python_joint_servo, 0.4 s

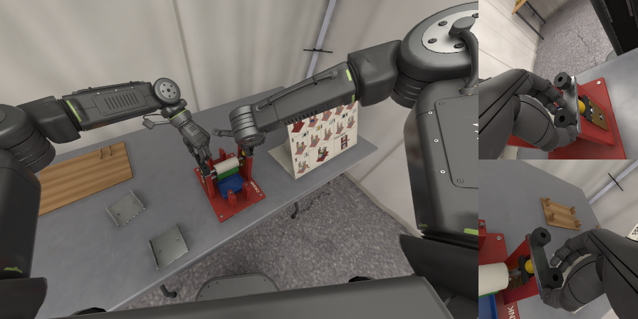R joints 118 21 -125 113 69 -73 119, 508 -76 930, -1 0 -100, 92 -39 0, 29, tips 12 18 104, 20 60 105, 5 60 105, -8 33 51, -18 34 46. L joints 97 32 -105 80 136 -78 -92, 491 91 930, 0 0 -100, 66 75 0, 26, tips 16 -20 103, 20 -58 105, 4 -58 104, -8 -34 49, -18 -34 44. Torso joints 667. Base. Camera 131 -7 1333, 64 -6 -77, -9 -100 0
right.servo_j([2.054, 0.359, -2.175, 1.979, 1.212, -1.280, 2.075])
right.gripper.move(0.029)
right.move_thumb(0.012, 0.018, 0.104)
right.move_index(0.020, 0.060, 0.105)
right.move_middle(0.005, 0.060, 0.105)
right.move_ring(-0.008, 0.033, 0.051)
right.move_little(-0.018, 0.034, 0.046)
left.servo_j([1.701, 0.551, -1.839, 1.402, 2.374, -1.366, -1.599])
left.gripper.move(0.026)
left.move_thumb(0.016, -0.020, 0.103)
left.move_index(0.020, -0.058, 0.105)
left.move_middle(0.004, -0.058, 0.104)
left.move_ring(-0.008, -0.034, 0.049)
left.move_little(-0.018, -0.034, 0.044)
torso.move(0.667)
base.move(0.000, 0.000, 0.000)

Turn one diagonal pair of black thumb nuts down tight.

right.servo_j([2.072, 0.586, -2.227, 2.052, 1.076, -0.798, 1.367])
right.gripper.move(0.031)
right.move_thumb(0.013, 0.017, 0.104)
right.move_middle(0.005, 0.061, 0.105)
right.move_ring(-0.008, 0.033, 0.054)
right.move_little(-0.018, 0.034, 0.048)
left.servo_j([1.861, 0.727, -2.027, 1.728, 2.270, -0.816, -0.915])
left.move_thumb(0.016, -0.019, 0.103)
left.move_index(0.020, -0.059, 0.105)
left.move_middle(0.004, -0.059, 0.104)
left.move_ring(-0.008, -0.034, 0.050)
left.move_little(-0.017, -0.034, 0.044)
